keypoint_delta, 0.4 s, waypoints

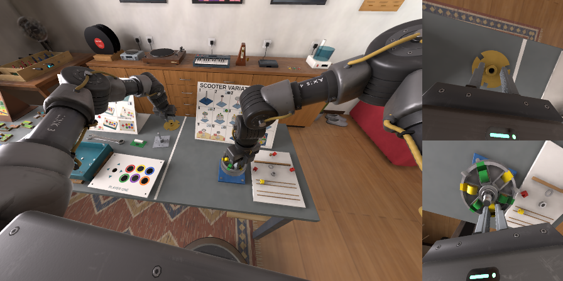R 112 486 303, 1 100 0, 90 -1 44, 13. L -246 549 663, 4 94 34, 99 0 -11, 36. Base. Camera 592, 0 75 67, 100 0 0

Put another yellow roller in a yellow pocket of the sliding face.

R500499500487499493513499506 L500500500 B500500500
